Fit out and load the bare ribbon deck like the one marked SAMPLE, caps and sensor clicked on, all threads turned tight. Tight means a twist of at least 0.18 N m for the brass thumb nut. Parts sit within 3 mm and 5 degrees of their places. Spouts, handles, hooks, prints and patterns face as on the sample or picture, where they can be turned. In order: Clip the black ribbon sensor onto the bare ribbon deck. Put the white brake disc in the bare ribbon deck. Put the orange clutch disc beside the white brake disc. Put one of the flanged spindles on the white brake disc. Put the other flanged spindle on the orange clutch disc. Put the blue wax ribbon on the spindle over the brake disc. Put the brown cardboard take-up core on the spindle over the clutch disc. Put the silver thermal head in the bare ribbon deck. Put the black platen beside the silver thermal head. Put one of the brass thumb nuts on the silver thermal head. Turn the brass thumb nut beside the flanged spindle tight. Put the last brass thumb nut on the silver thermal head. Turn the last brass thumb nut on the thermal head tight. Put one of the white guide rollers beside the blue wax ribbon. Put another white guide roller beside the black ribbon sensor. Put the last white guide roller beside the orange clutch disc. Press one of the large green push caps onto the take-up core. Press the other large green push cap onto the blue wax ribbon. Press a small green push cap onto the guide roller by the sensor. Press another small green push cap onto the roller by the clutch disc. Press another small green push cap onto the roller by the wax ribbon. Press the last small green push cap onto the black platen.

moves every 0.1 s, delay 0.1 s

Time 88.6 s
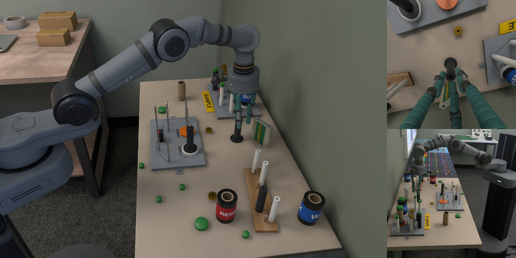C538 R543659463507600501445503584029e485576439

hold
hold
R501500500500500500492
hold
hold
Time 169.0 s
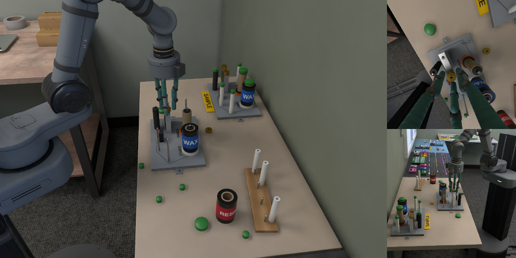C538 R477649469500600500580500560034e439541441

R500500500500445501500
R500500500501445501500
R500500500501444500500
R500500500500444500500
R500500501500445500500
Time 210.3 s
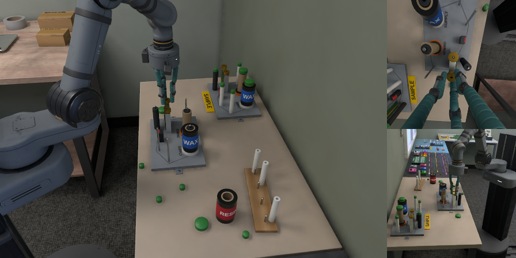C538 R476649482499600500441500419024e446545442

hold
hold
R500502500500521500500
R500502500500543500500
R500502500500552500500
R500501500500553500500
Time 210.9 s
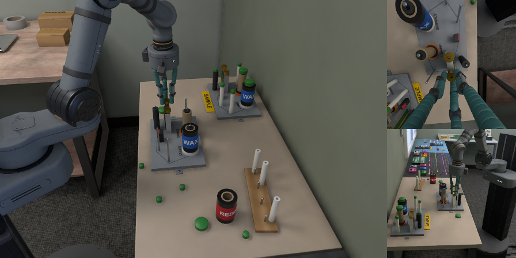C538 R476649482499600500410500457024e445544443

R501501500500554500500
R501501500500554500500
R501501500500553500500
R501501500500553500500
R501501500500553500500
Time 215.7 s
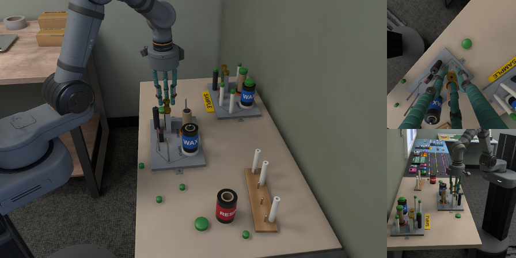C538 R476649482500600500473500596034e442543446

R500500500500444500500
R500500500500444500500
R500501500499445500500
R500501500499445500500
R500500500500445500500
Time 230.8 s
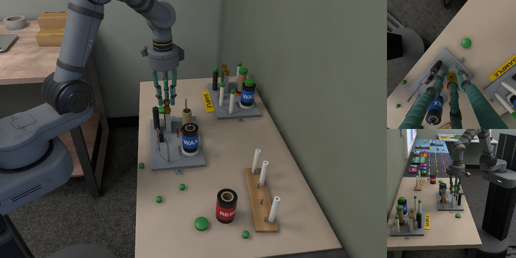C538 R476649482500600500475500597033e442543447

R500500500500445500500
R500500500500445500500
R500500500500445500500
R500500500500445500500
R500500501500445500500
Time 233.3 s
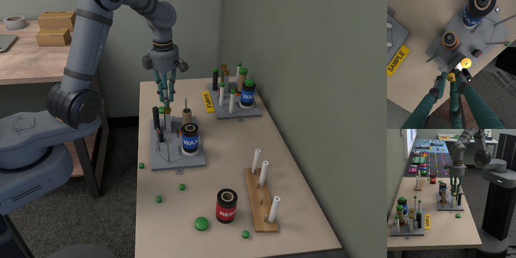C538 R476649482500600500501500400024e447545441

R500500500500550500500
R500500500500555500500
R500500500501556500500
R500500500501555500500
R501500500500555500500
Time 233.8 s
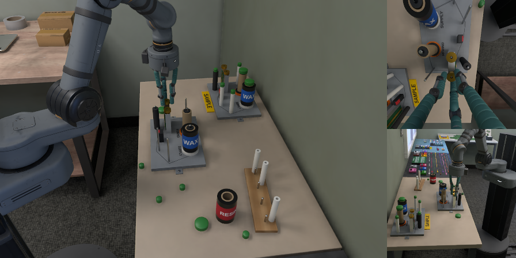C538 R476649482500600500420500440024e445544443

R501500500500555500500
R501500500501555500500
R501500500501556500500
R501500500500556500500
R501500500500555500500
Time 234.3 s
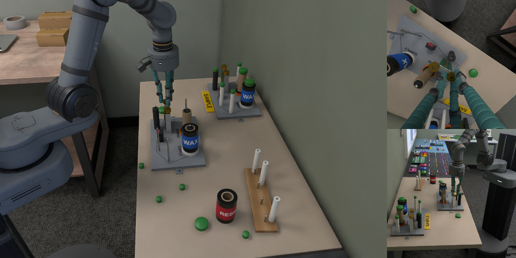C538 R476649482500600500407500537024e444544445

R501499500500555500500
R501499499500555500500
R501499499501555500500
R501499499500555500500
R501499500500556500500
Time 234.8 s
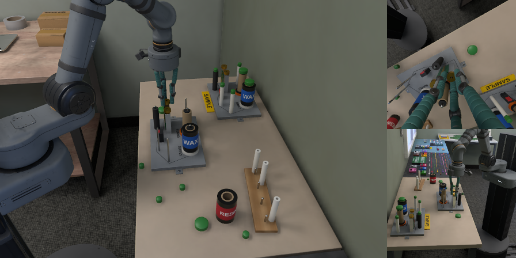C538 R476649482499600500482500598024e441544447

R501499500500556500500
R501499499500555500500
R501499499500555500500
R501499499500555500500
R501499499500555500500
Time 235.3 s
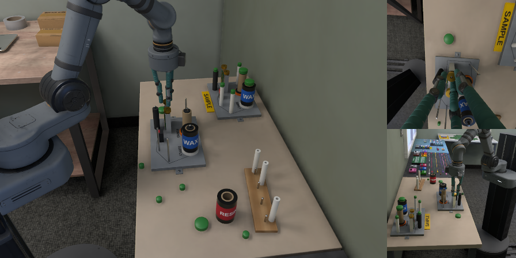C538 R476649482499600500575500566024e439544450

R501499499500556500500
R501499499500556500500
R501499499500555500500
R501499499500555500500
R501499499500541500500
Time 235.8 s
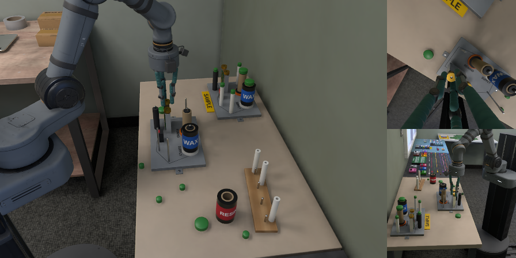C538 R476650482499600500596501471024e437544452

R501499499500519500500
hold
hold
R500500500500500500500
hold
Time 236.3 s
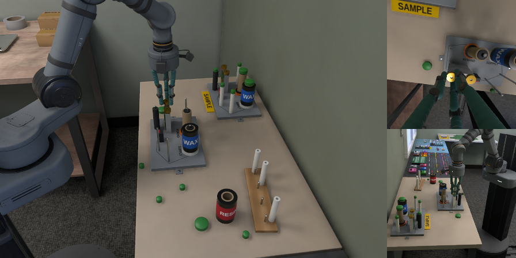C538 R476650482500600500584500445024e436545452

hold
hold
R500500499500499500510
hold
R500500500500500500500
hold
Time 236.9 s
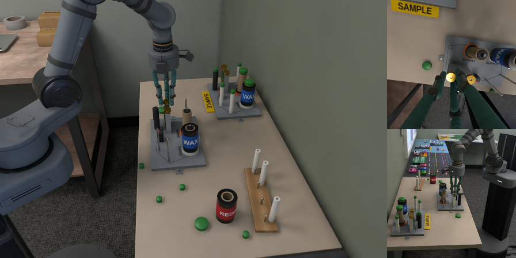C538 R476650482500600500584500446034e436545452

R500500501500497500500
R500500500500479500500
R501499499500459500500
R501499499500448500500
R500500500500445500500
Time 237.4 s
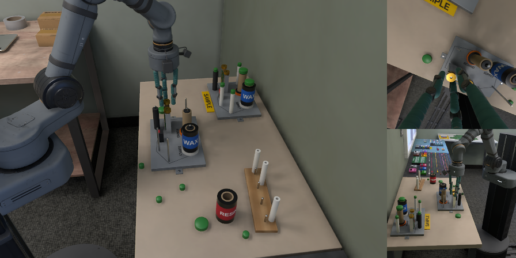C538 R476649482500600500600500503034e437544451

R499501500500444500500
R500500500500444500500
R500500500500445500500
R500500500500445500500
R500500500500445500500
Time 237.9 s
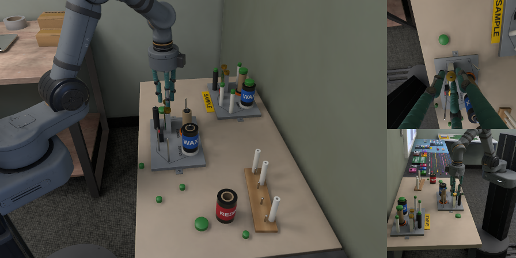C538 R476649482500600500558500582034e439544449

R500500500500445500500
R500500500500445500500
R500500500500445500500
R500500500500445501500
R500500500500445501500
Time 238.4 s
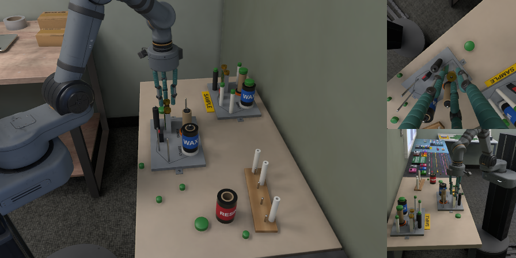C538 R476649482500600500460500592034e442543447

R500500500500445500500
R500500500500445500500
R500500500500445500500
R500500500500445500500
R500500500500445500500
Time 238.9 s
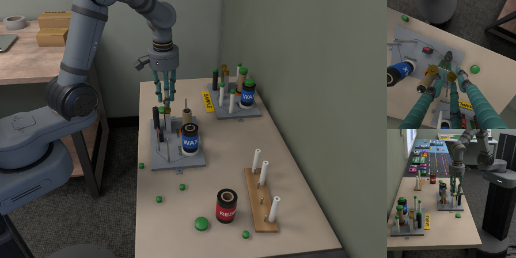C538 R476649482500600500401500514034e444544444

R500500500500445500500
R500501500500445500500
R500501500500445500500
R500500500500444500500
R500500500500444500500
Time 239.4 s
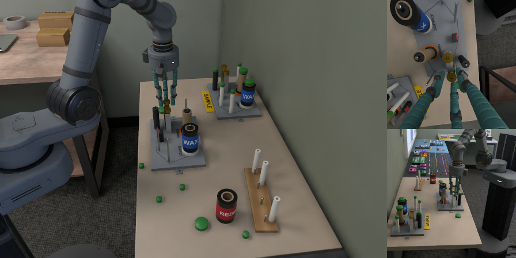C538 R476650482500600500437500423034e446544442

R500500500500445500500
R500500500500448500500
R500500500500465500500
hold
hold
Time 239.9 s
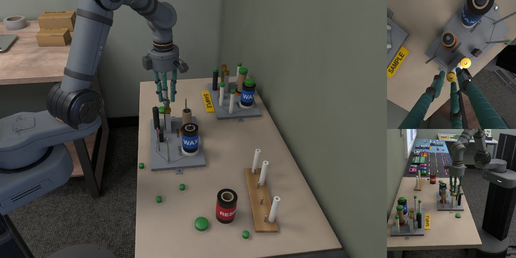C538 R476650482499600500503500400034e447545441

hold
R500500500500500500480
hold
hold
hold
hold
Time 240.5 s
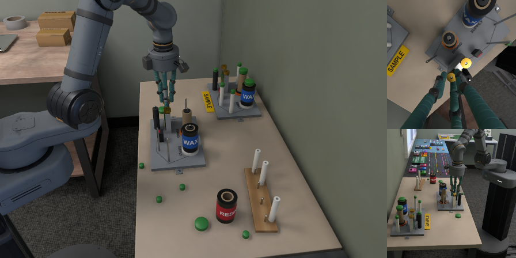C538 R476650482499600500503500400024e447545441

hold
R500500500500510500500
R500500500500532500500
R500500500500549500500
R500500500500555500500
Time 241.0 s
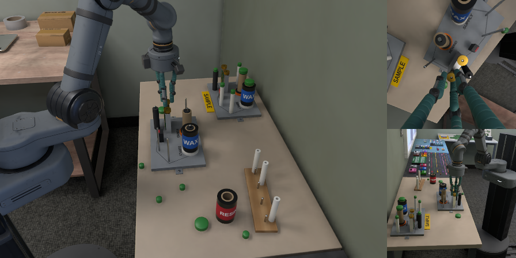C538 R476650482499600500463500407024e447545442

R500500500500555500500
R501500500500555500500
R501500500500555500500
R501500500500555500500
R501500500500555500500
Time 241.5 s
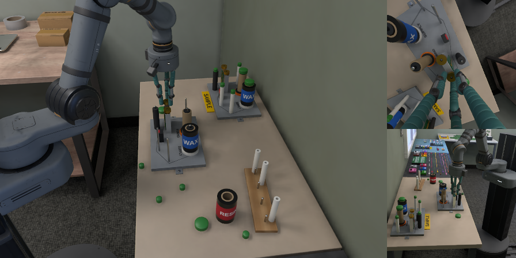C538 R476650482500600500402500482024e445544444

R501499500500556500500
R501499500500556500500
R501499500500555500500
R501499499500555500500
R501499499500555500500
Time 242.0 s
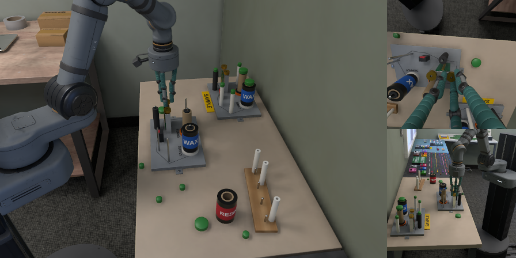C538 R476650482500600500434500575024e443544446

R501499499500555500500
R501499499500556500500
R501499499500556500500
R501499499500555500500
R501499499500555500500
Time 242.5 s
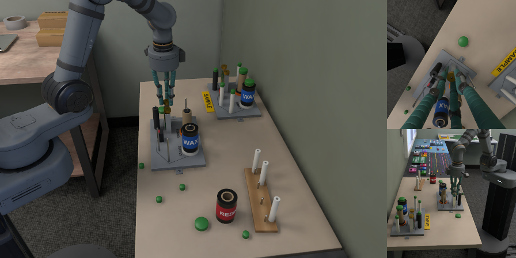C538 R476650482499600500529500596024e441544448

R501499499500556500500
R501499499500556500500
R501499499500555500500
R501499499500555500500
R501499499500555500500
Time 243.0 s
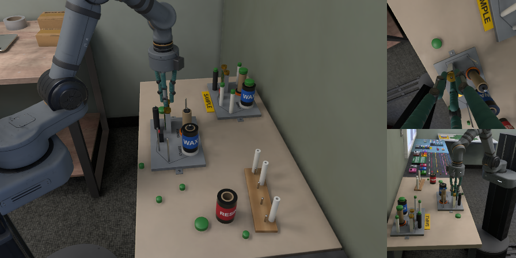C538 R476650482499600500597501525024e438544451

R501499499500556500500
R500500500500496500500
hold
hold
hold
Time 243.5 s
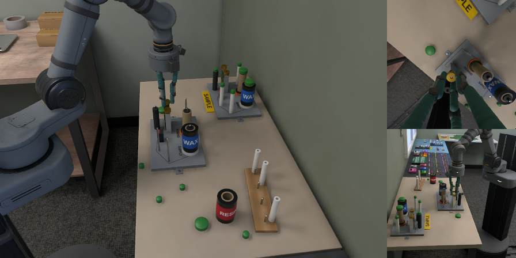C538 R476650482499600500600501508025e438544451

hold
R500500499500511500500
R500500499500522500500
R500500500500519500500
hold
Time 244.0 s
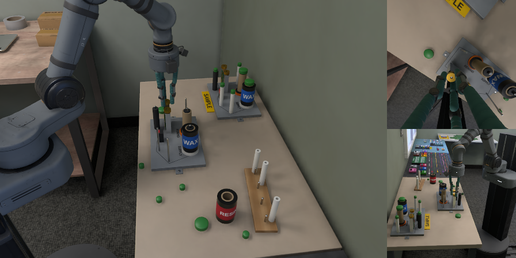C538 R476650482499600500599501488024e437544451

hold
hold
R500500500500507500500
R500500499500512500500
R500500500500509500500
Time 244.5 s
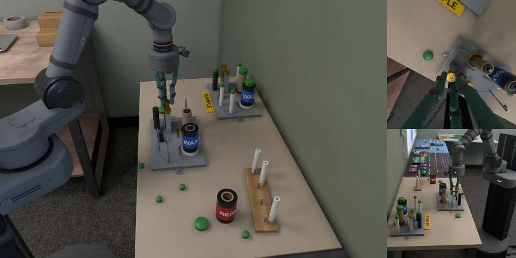C538 R476650482499600501598501480024e437544452

R500500500500505500500
hold
hold
R500500500500502500510
hold
hold
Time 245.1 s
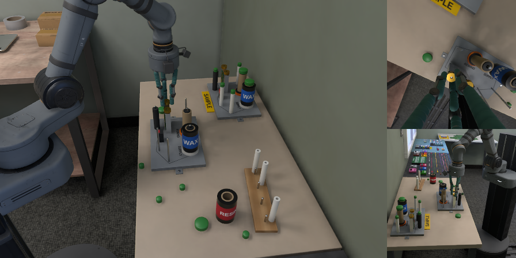C538 R476650482499600500597501477025e437544452

hold
hold
R500500500
R500495500
R500487500
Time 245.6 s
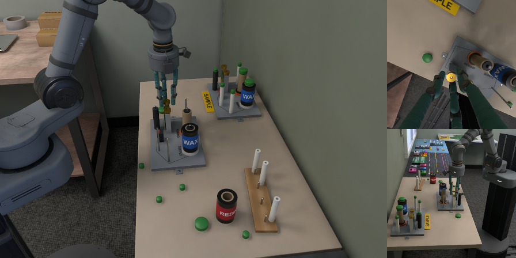C538 R476649482499600500597501476034e437544451

R504480496500499500500
R512477488500497500500
R522481478500496501495
R532491468500496501500
R538499462500496500500
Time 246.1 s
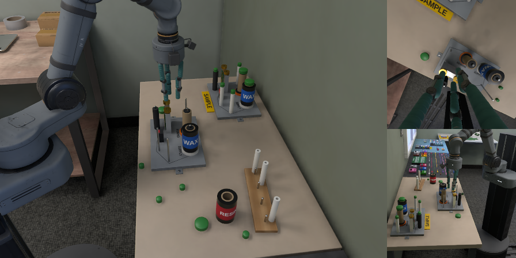C538 R484640474499600501598501481029e440542445

R539501460500495500500
R539500460500495500500
R539500460500495500500
R540500460499495500500
R540500460499495499500
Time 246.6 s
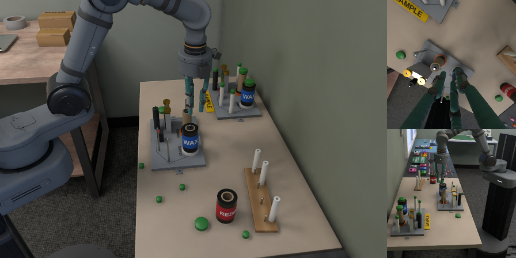C538 R505640452498600501600502490029e454546434

R539500461500496499500
R539500460500496499500
R540500460500495500500
R540501461500495500500
R539501460500495499500
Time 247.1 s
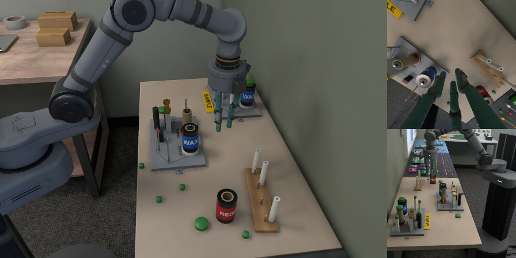C538 R526640431498600500600502499029e471553422

R539500461500495499500
R539499460500495499500
R540500461500495499500
R536504465500496499500
R529511473500497499500
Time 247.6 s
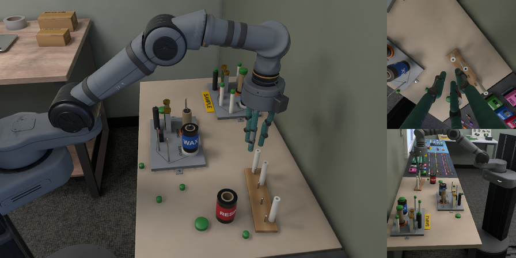C538 R546640410498600500600502508029e489568407

R519516483500497499500
R509519494
R503515499
R501507502
hold
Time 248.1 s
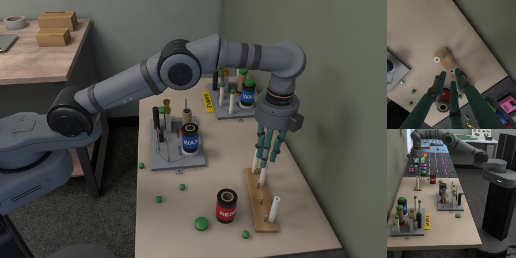C538 R551648406499600500599501511029e493576404

hold
hold
hold
hold
R502505502500499500500
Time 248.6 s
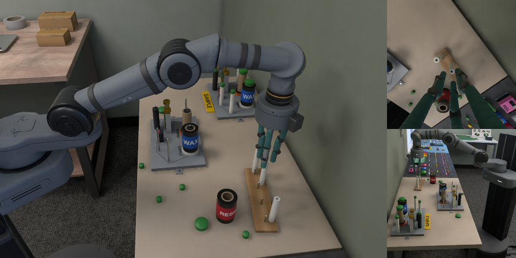C538 R551648406499600500599501511029e493576404

R504511505501498500500
R504516505
R502517502500499499492
R501516500
R500512501
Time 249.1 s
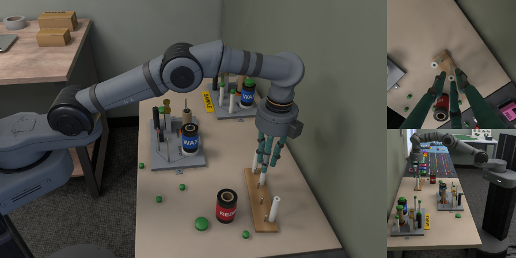C538 R552656407500600501599500513025e494578405

R500507500
hold
hold
R500500500500500500488
hold
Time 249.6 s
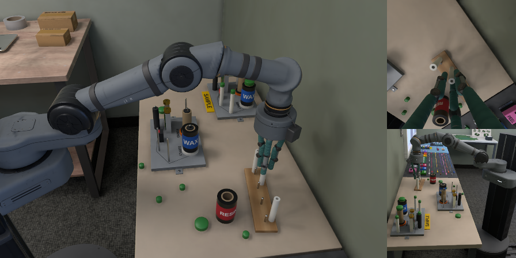C538 R552657407500600501599500513021e494578406

hold
hold
hold
hold
R501500500500500500492
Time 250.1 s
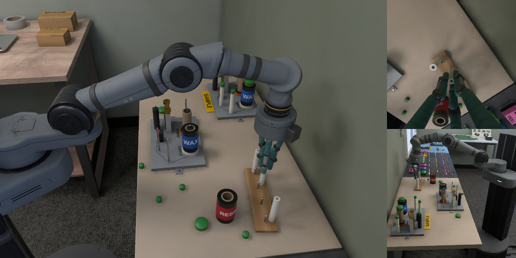C538 R552658407500600501599500513014e494578406

hold
hold
hold
R499500500
hold
R500500500
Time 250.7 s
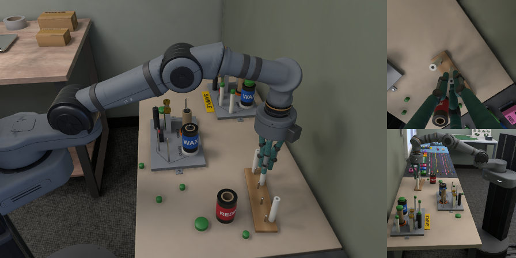C538 R553658407500600501599500513014e494578406

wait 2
R500492500
R498482500
R493468501
R485458503
R474458507
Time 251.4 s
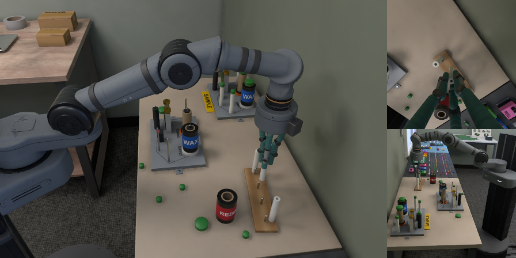C538 R551648407500600501599499513014e491571406

R463465511
R455475515
R450483516
R448488516
R448490517500501502500
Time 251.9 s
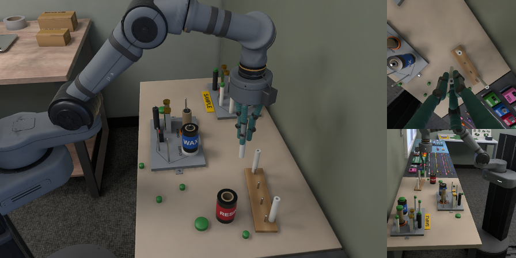C538 R530633414501600501599499513014e468549412

R448490517
R448490517
R448490517499500502500
R449490517e456485506
R449489517
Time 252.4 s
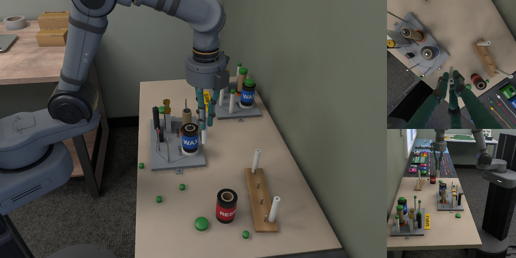C538 R502628423501600501599499512014e443538418

R450490515
R457496513
R468503511
R483511506
R494516502
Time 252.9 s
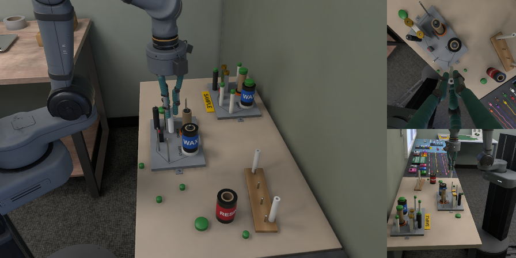C538 R481626431500600500599500513014e426535420

R499513501
R500507500
hold
hold
R500500500
